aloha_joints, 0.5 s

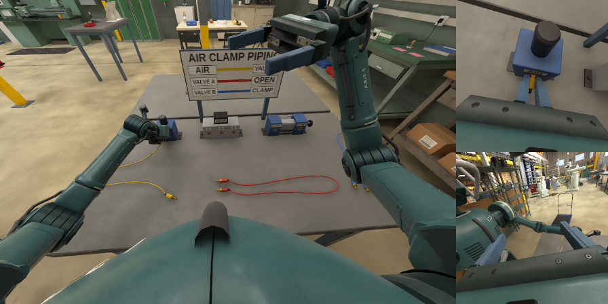R joints 58 24 -18 97 -52 88 -38, 394 -65 1297, -37 92 -11, 93 38 3, 110. L joints 39 29 -34 84 -154 68 28, 638 247 910, 63 -1 -77, 0 -100 1, 13. Torso joints 447. Base. Head -4 48. Camera 108 -6 1374, 67 -5 -74, -7 -100 0
[0.675, 0.508, -0.599, 1.464, -2.690, 1.179, 0.492, 0.11, 1.017, 0.419, -0.319, 1.696, -0.911, 1.536, -0.666, 1.00, 0.447, 0.000, 0.000, 0.000, -0.071, 0.839]

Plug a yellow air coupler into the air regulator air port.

[0.675, 0.508, -0.599, 1.464, -2.690, 1.179, 0.492, 0.29, 1.017, 0.419, -0.319, 1.696, -0.912, 1.536, -0.666, 1.00, 0.447, 0.000, 0.000, 0.000, -0.069, 0.837]
